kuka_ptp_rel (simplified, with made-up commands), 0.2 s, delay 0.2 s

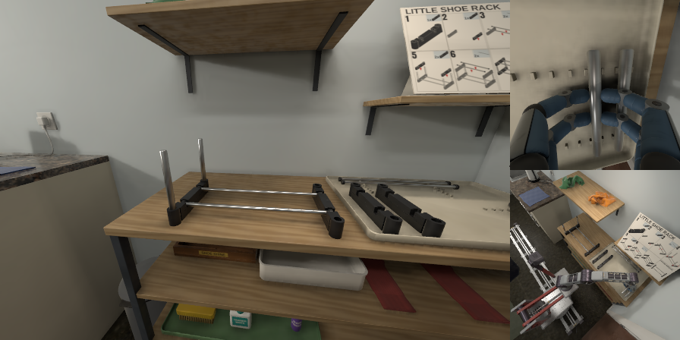R joints 43 39 56 -8 78 49, 798 -506 6, 0 -19 -98, 0 -98 19, 13, tips 18 -14 131, 18 15 131, -18 15 131, -18 -13 131. Torso joints 95. Base. Head 7 18. Camera 327 201 271, 94 11 -31, 12 -99 0

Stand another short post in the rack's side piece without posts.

PTP_REL {A1 0.90, A2 -0.76, A3 -1.11, A4 3.02, A5 0.89, A6 -2.79}
GRIP(0.0)
